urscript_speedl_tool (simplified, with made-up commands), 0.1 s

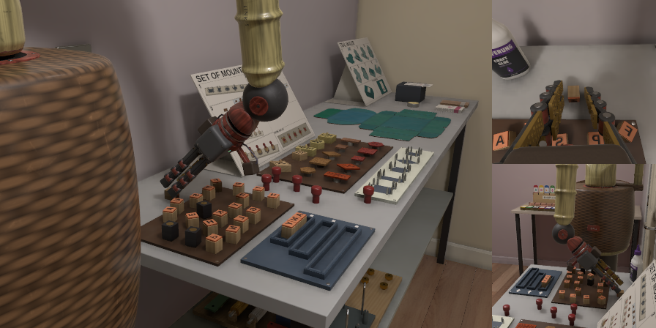R -138 356 945, -63 70 34, 47 0 88, 34. Camera 395, 0 32 95, 100 -1 0

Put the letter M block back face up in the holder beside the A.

speedl(in_tool([-0.015, 0.000, 0.036, -0.02, -0.04, 0.00]), a=5)
rq_move(193)
